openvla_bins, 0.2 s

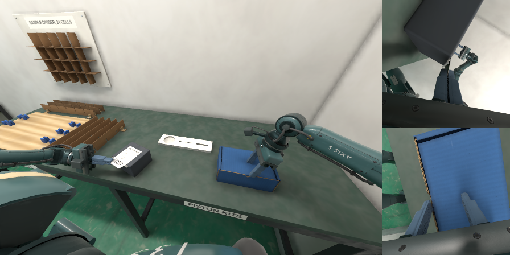R 231 151 487, -25 76 59, 22 -55 80, 54. L -333 138 520, 99 13 7, 15 -93 -34, 0. Base. Head 22 36. Camera 499, 0 -81 -58

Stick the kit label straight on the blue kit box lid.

129 122 124 128 128 129 126 125 127 120 128 128 128 1 128 128 128 128 128
